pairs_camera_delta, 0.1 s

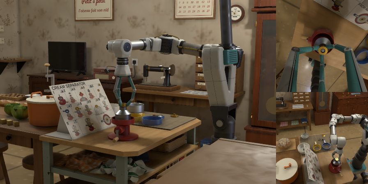R -78 62 1980, 0 99 14, 59 -11 80, 27, tips 0 -16 198, 19 10 199, -19 11 199. Base. Camera 526, 1 -99 -14

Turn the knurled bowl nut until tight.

position x=-2 y=-1 z=+2 rotation rx=-0.3 ry=+35.1 rz=+5.1 grip=-15 thumb thumb_x=+0 thumb_y=+18 thumb_z=-6 index index_x=-22 index_y=-13 index_z=-9 middle middle_x=+23 middle_y=-12 middle_z=-9 | base forward=+0 left=+0 turn_left=+0.0
